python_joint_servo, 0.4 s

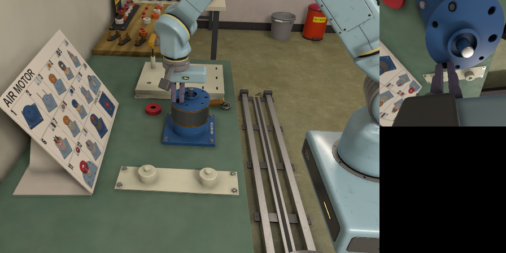R joints 14 36 -6 107 -5 44 53, 531 -157 112, 0 1 -100, -100 -2 0, 8. Torso joints 586. Base. Camera 463 624 574, 3 -81 -58, -100 -5 2
arm.servo_j([0.245, 0.635, -0.109, 1.860, -0.084, 0.762, 0.933])
arm.gripper.move(0.008)
torso.move(0.586)
base.move(0.000, 0.000, 0.000)

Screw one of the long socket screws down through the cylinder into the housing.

arm.servo_j([0.064, 0.664, -0.377, 1.861, 0.159, 0.802, 1.596])
arm.gripper.move(0.000)
